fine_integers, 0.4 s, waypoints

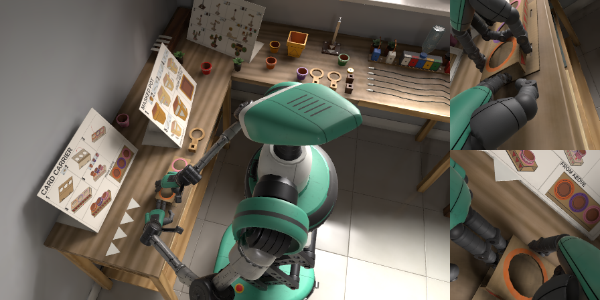R 434 -56 784, 0 -2 -100, 100 -7 0, 76, tips 23 22 125, 23 115 120, 6 111 125, -11 40 104, -21 39 60. L 437 75 744, 3 -3 -100, -30 95 -4, 46, tips 52 -87 76, 26 -141 99, 4 -155 100, -10 -38 59, -21 -38 55. Base. Camera 45 567 2153, 13 -54 -83, -97 -23 0
43390,-5589,78387,22896,21337,-272,7603,2263,2200,12504,2332,11472,12043,555,11133,12479,-1051,4017,10391,-2093,3899,5952,43734,7518,74401,-4791,30784,-600,4628,5185,-8670,7590,2627,-14144,9940,440,-15453,10039,-989,-3787,5852,-2067,-3776,5453,0,0,0

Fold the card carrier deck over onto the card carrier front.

43421,-5770,78161,22978,21423,-323,6162,1933,4258,11986,2348,10496,12478,568,10620,12591,-1107,4868,11095,-2088,3898,5957,43327,8241,72842,-4784,31038,726,3119,5179,-8679,7587,2585,-12738,11141,495,-14038,11454,-1009,-3765,5864,-2014,-3716,5446,4,-4,-1
